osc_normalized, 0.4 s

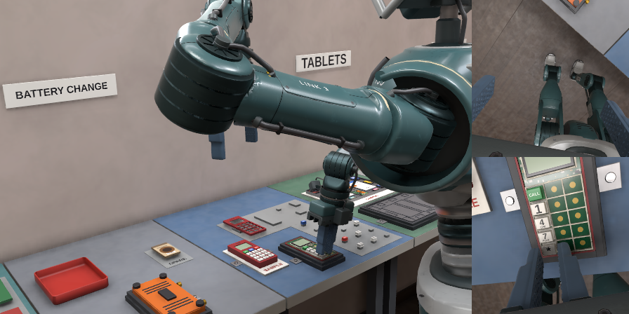R 290 -167 865, 14 11 -98, -43 -89 -16, 17. L 327 202 1211, -1 -1 -100, 0 -100 1, 110. Base. Camera -45 920 1401, 45 -86 -26, -89 -45 -4

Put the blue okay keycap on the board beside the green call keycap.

[0.173, -0.286, 0.024, -0.042, 0.045, 0.001, 0.62, 0.000, 0.000, 0.000, 0.000, 0.000, 0.000, -1.00, 0.000, 0.000, 0.000]
